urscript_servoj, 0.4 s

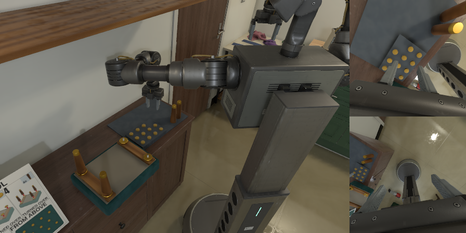R joints 159 8 -123 113 -40 55 -160, 380 -70 581, 0 0 -100, 0 -100 0, 110. L joints 62 71 -74 115 -84 -13 107, 382 459 180, 0 0 -100, -43 -90 0, 47. Torso joints 876. Base. Camera -652 525 970, 76 -14 -64, -14 -99 6
servoj([2.7813, 0.1437, -2.1417, 1.9757, -0.7028, 0.9628, -2.7906]) # right
rq_move(0) # right
servoj([1.0772, 1.2398, -1.2980, 2.0107, -1.4597, -0.2211, 1.8640]) # left
rq_move(146) # left
set_torso([0.876])
set_base([0.000, 0.000, 0.0000])

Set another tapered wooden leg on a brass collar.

servoj([2.7821, 0.1450, -2.1410, 1.9757, -0.7033, 0.9640, -2.7908]) # right
servoj([1.3215, 0.9712, -1.6266, 1.9877, -1.3848, -0.2302, 2.1253]) # left
set_base([0.000, 0.000, -0.0004])
